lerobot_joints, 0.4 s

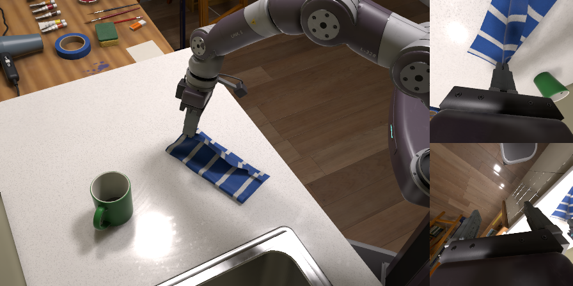R joints 12 0 -1 128 0 53 -12, 327 -244 279, 0 0 -100, 0 100 0, 94. L joints -14 49 19 64 -19 46 27, 577 114 78, 11 21 -97, -1 98 21, 2. Torso joints 807. Camera 352 793 857, 15 -64 -76, -96 -29 5
{"right_j1.pos": 11.6, "right_j2.pos": 0.2, "right_j3.pos": -0.7, "right_j4.pos": 127.5, "right_j5.pos": -0.1, "right_j6.pos": 53.1, "right_j7.pos": -11.5, "right_grip.pos": 100, "left_j1.pos": -13.9, "left_j2.pos": 49.2, "left_j3.pos": 19.1, "left_j4.pos": 63.5, "left_j5.pos": -18.6, "left_j6.pos": 46.3, "left_j7.pos": 26.7, "left_grip.pos": 2, "t1.pos": 806.9}

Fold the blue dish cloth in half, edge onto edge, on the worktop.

{"right_j1.pos": 11.6, "right_j2.pos": 0.1, "right_j3.pos": -0.7, "right_j4.pos": 127.6, "right_j5.pos": 0.0, "right_j6.pos": 53.1, "right_j7.pos": -11.6, "right_grip.pos": 100, "left_j1.pos": -20.2, "left_j2.pos": 52.1, "left_j3.pos": 20.2, "left_j4.pos": 61.0, "left_j5.pos": -27.9, "left_j6.pos": 47.2, "left_j7.pos": 39.6, "left_grip.pos": 4, "t1.pos": 806.9}
